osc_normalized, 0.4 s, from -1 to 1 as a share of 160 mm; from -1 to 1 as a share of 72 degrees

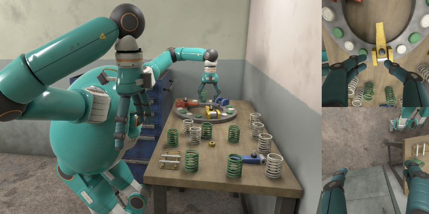R 327 -418 1069, 0 0 -100, 0 100 0, 126, tips 0 -75 146, 12 74 147, -12 74 147. L 414 366 926, -1 -5 -100, 98 22 -3, 39, tips 0 29 145, 12 -27 146, -12 -28 146. Base. Camera 544 -878 1287, -29 90 -31, 95 30 -2

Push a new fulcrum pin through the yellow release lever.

[0.000, 0.000, 0.000, 0.000, 0.000, 0.000, -1.00, 0.000, 0.000, 0.000, 0.000, 0.000, 0.000, 0.000, 0.000, 0.000, -0.098, -0.676, 0.026, 0.007, -0.008, -0.269, 0.37, 0.000, 0.000, 0.000, 0.000, 0.000, 0.000, 0.000, 0.000, 0.000, 0.000, 0.000, 0.000]
